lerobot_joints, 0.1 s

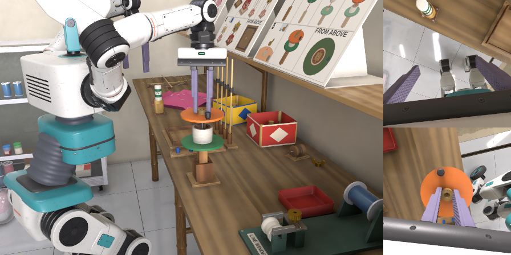R joints 44 137 -26 116 -51 102 -37, 185 -480 225, -7 -4 -100, -60 80 1, 25. L joints 126 25 -89 94 -55 103 -106, 380 81 248, 0 0 -100, 0 -100 0, 128. Torso joints 213. Base. Camera -512 -1135 514, 66 67 -34, 70 -71 -2
{"right_j1.pos": 44.4, "right_j2.pos": 137.1, "right_j3.pos": -26.1, "right_j4.pos": 116.4, "right_j5.pos": -51.1, "right_j6.pos": 102.1, "right_j7.pos": -36.7, "right_grip.pos": 20, "left_j1.pos": 126.1, "left_j2.pos": 25.0, "left_j3.pos": -88.8, "left_j4.pos": 94.4, "left_j5.pos": -55.4, "left_j6.pos": 103.0, "left_j7.pos": -106.2, "left_grip.pos": 100, "t1.pos": 213.2, "forward.pos": 0.0, "left.pos": 0.0, "turn_left.pos": 0.0}

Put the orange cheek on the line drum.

{"right_j1.pos": 45.8, "right_j2.pos": 136.5, "right_j3.pos": -28.9, "right_j4.pos": 118.9, "right_j5.pos": -52.7, "right_j6.pos": 100.0, "right_j7.pos": -35.9, "right_grip.pos": 0, "left_j1.pos": 126.1, "left_j2.pos": 25.0, "left_j3.pos": -88.8, "left_j4.pos": 94.4, "left_j5.pos": -55.4, "left_j6.pos": 103.0, "left_j7.pos": -106.2, "left_grip.pos": 100, "t1.pos": 213.2, "forward.pos": -0.1, "left.pos": 0.0, "turn_left.pos": 0.0}
